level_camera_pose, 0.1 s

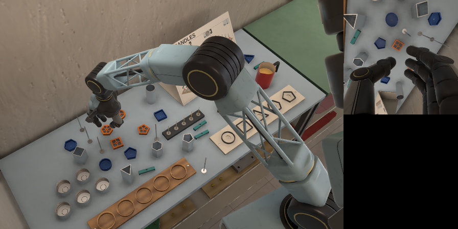R -251 1127 773, -8 99 7, -82 -11 56, 20, tips 0 -23 176, 30 20 178, 0 20 178, -30 20 178. Base. Camera 1349, 0 81 58, 100 0 0
R437782443492599507418489556020t500500500i500500500m500500500r500500500 B500500500

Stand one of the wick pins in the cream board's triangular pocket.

R433784442490599508420488559020
